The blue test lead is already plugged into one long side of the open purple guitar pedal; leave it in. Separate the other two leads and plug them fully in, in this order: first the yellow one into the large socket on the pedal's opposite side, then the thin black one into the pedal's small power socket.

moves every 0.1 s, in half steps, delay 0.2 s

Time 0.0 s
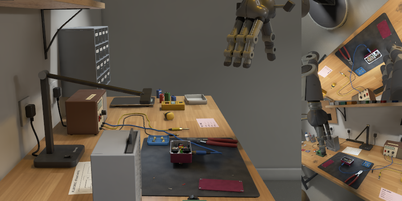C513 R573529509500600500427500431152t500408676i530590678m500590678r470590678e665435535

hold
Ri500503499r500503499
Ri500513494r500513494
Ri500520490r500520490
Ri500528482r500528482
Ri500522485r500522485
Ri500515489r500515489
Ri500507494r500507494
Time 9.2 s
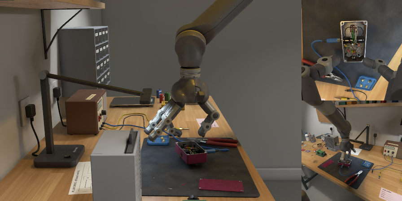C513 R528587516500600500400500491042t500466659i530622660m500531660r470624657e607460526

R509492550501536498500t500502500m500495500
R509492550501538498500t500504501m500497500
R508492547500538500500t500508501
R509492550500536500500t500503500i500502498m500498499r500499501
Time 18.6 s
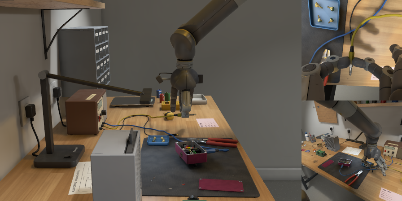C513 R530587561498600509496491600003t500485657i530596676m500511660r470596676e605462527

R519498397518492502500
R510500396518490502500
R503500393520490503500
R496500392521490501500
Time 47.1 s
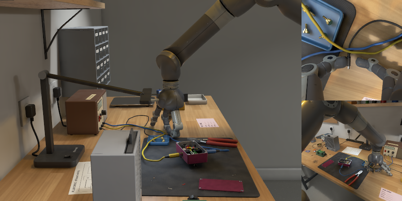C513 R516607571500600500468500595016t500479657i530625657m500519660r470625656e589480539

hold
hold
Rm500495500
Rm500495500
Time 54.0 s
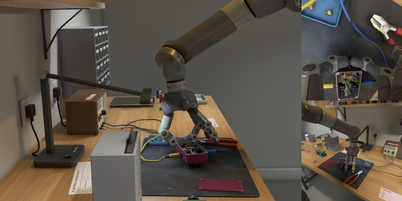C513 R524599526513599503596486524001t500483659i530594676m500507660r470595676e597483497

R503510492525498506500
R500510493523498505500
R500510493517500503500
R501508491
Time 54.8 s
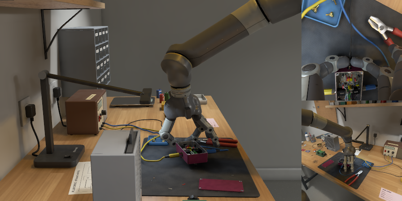C513 R525600524509598520597487522001t500483659i530594676m500507660r470595676e603487485

R503506488e504502493
R503506488e503502495
R503506488497500498500
R502506489492500497500
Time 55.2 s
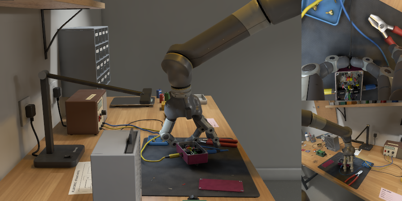C513 R525600523509598520597487522001t500483659i530594676m500507660r470595676e603487485

R501506494489500498500
R501504494489500498500
hold
R501504494498500499500
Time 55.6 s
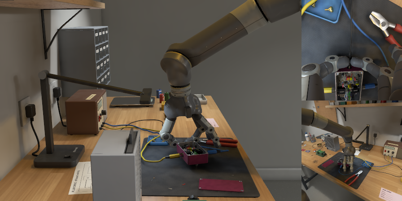C513 R525600523510599513597487522001t500483659i530594676m500507660r470595676e601485488

hold
R501504494
hold
R501502494498500499500
R500500496497500498500
R500498500495500497500
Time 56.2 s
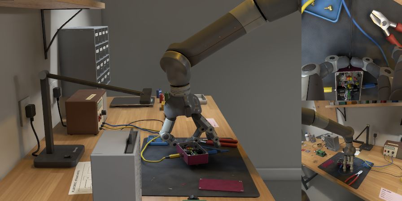C513 R525600523510599513597487522001t500483659i530594676m500507660r470595676e601485489

R499496502494500499500
R501494503494500499500t500515490m500479486
Rt500505497m500492496
Rt500499500m500501500
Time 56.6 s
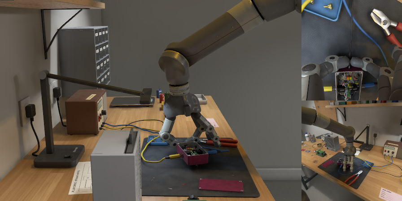C513 R525600522512599509596486523001t500483659i530594676m500507660r470595676e600485491

Rt500498500m500502500
Rt500496500m500504500
Rt500495500m500505500
Rt500492500i500514493m500512500r500514492
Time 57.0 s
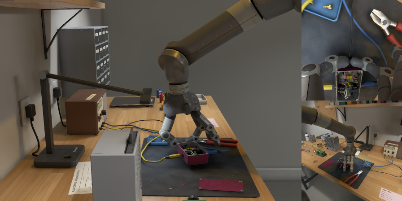C513 R525599523512599508596486523002t500482659i530594676m500508661r470595676e600484491

Rt500497499i500520489r500517491
Rr500517490
Rt500501499i500515490r500516489
Ri500512491r500513490
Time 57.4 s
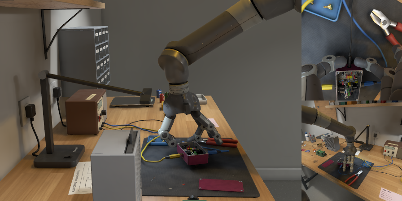C513 R525599523512599508596486523019t500476659i530609669m500519661r470608669e600484491

R500500500t500501500i500510492r500510492
R500498500t500497500m500503499
R498492499t500488501m500512499r500503498
R497484501t500486500m500514500
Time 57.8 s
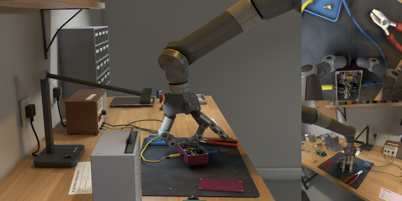C513 R525599523512599508596486523021t500477658i530623658m500521660r470623658e600484491

R497474498t500489500m500511500
R497464498
R495460497
R497464498r500502498
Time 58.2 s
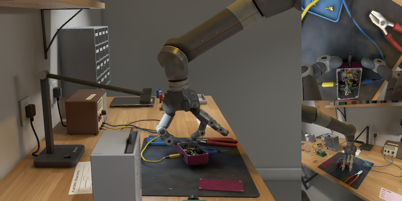C513 R524595522512599508596486523045t500465658i530624657m500533660r470623658e601482492

R497472498
R498480499
R500490500
R500496500r500503497
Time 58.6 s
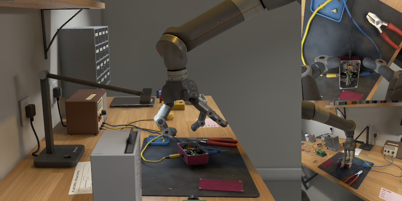C513 R523587522512599508596486523048t500463658i530624657m500534660r470623659e603480493

hold
hold
Rt500498503m500504506
Rt500494512m500508516
Rt500482517m500519516
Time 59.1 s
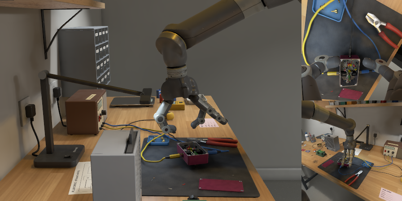C513 R523587522512599508596486523048t500463658i530624657m500534660r470622659e603479493

R500500500t500477514m500524511
Rt500473507m500528504
Rt500469502m500528501
Rt500468500m500524501
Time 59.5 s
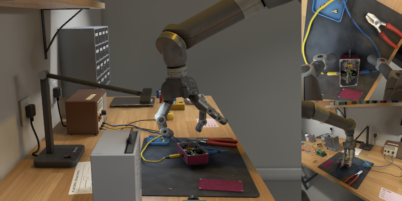C513 R523587522512599508596486523089t500445675i530624657m500557678r470622659e603479493

Rt500479501m500520500
hold
Rt500497500
Rt500496499
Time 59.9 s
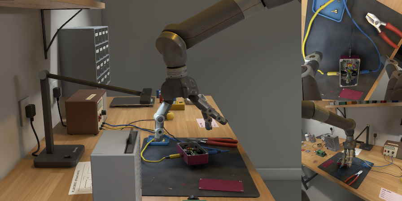C513 R523587522512599508596486523152t500411677i530624657m500590678r470622659e603479493

Rt500497499m500499500r500502498
R501500498498496499500t500498499r500503497
R501498498497490501500
R502498497497484501500
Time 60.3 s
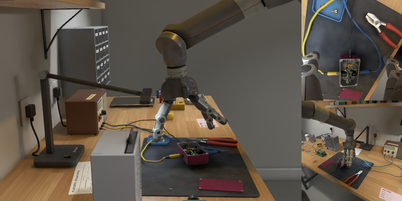C513 R523587522512599508596486524152t500408676i530624657m500589678r470622660e602479493

R504498493497476501500r500504496
R505496492497468501500
R507496493496464502500
R507496493494464501500
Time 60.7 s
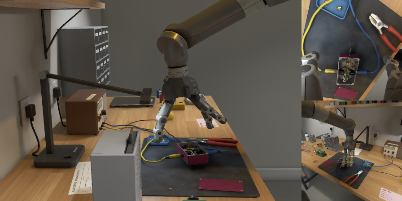C513 R524587521511599508592487538152t500408676i530624657m500589678r470622659e604476494

R504496493494464501500
R505498492494464501500
R505496492494464501500
R507496493497464501500
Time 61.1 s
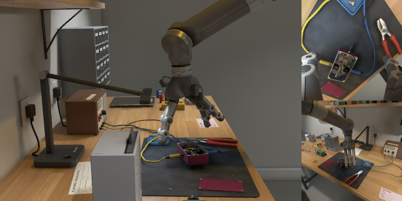C513 R525586518507600506575491565152t500408676i530624657m500589678r470622659e606472497

R504496493497464501500
R505498492494462501500
R505498492494462501500
R504500493494464501500
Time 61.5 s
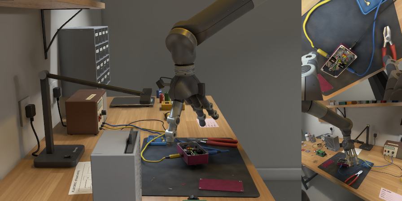C513 R526585517505600505553493584152t500408676i530624657m500589678r470622659e608468500

R502502489494464501500
R502506489494464501500
R501506491497464501500
R501506491497464501500
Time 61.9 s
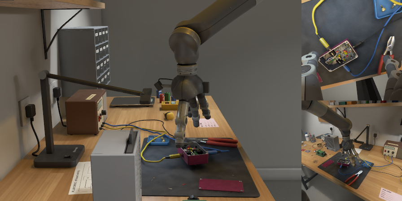C513 R527586514503600502527497596152t500408676i530624657m500589678r470622659e609466504

R500506488494464501500
R501506491494464501500
R501506491494464501500
R500506493496468502500
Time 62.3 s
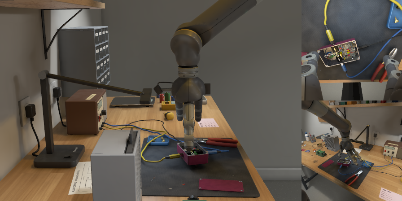C513 R527588512502600500499500600152t500408676i530624657m500589678r470622659e608465507

R501506494497474501500
R500504496497482501500
R500502496497488501500
hold
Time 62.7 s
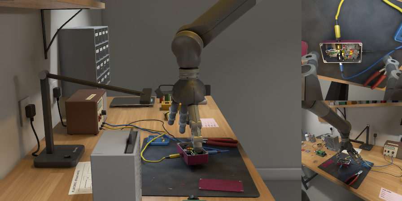C513 R527589511501600498480502598152t500408676i530624657m500589678r470622659e607464510

hold
R500500500500500500500
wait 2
R502508501
R500516500
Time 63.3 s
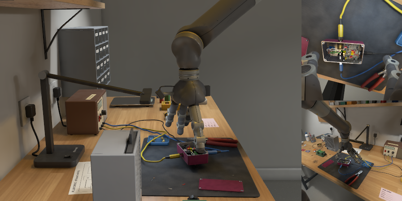C513 R527589510501600497476503597152t500408676i530624657m500589678r470622659e607464510

R501526498497502501500
R499530497497504501500
R500528500
R501522498
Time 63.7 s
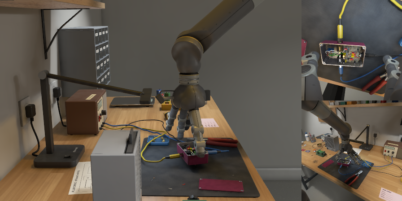C513 R527595510501600496478504597152t500408676i530624657m500589678r470622659e605466510

R502516501498500499500t500501500
R501510503
hold
Rt500502501
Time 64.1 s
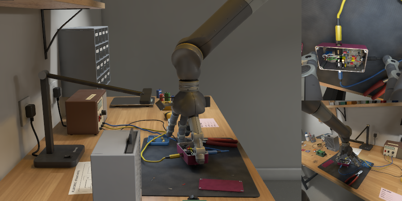C513 R527598510502600495478505597152t500407675i530624657m500589678r470622659e603468510

R500502500m500497499r500503497
Rm500489500
Rm500488500
Rm500493501r500503497
Rt500512504i500498502m500486505r500502498
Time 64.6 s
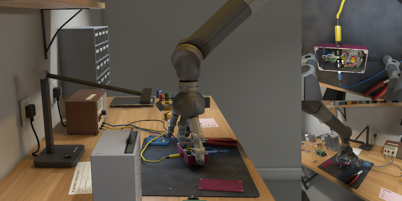C513 R527598510502600495478505597152t500406675i530624657m500586677r470621660e603468510

Rt500524506i500494505m500469506r500499501
R500500500t500535508i500493506m500450505r500496503
Rt500536507i500492506m500447503r500493505
Ri500492506m500449501r500492506
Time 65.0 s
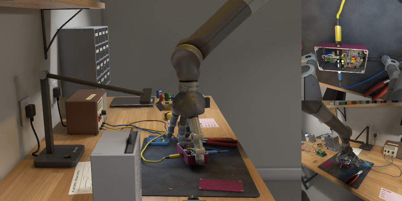C513 R527598509502600495478505597145t500412676i530621660m500580679r470620662e603468510

Rt500533505i500492506r500492506
Ri500492505m500449501r500492505
Rt500533505i500492505r500493505
Rt500533505i500492505m500448500r500495503
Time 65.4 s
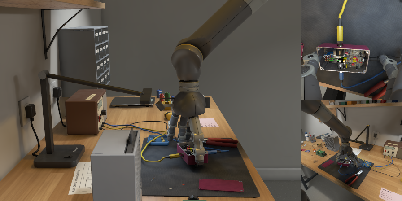C513 R527598509502600495478505597141t500415677i530610668m500579679r470610669e603468510

Ri500492505r500495503
Rt500533505i500492505r500499500
Rt500533505i500494503r500498501
Rr500498501
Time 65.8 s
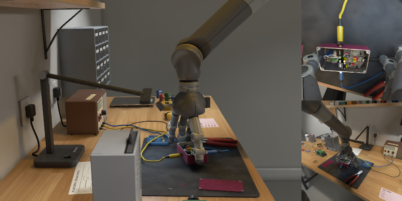C513 R527598509502600495478505597140t500416676i530602673m500578679r470603673e603468510

Rr500496502
Ri500498501
Ri500498501r500497501
Rr500497501
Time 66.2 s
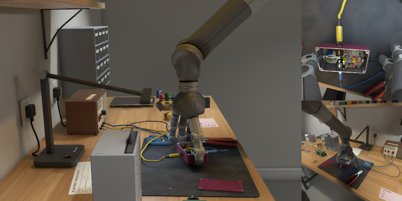C513 R527598509502600495478505597140t500415676i530597676m500578679r470600674e603468510

Rr500497501
Rt500534505i500499500r500496501
Rm500448500r500497501
Rt500534505
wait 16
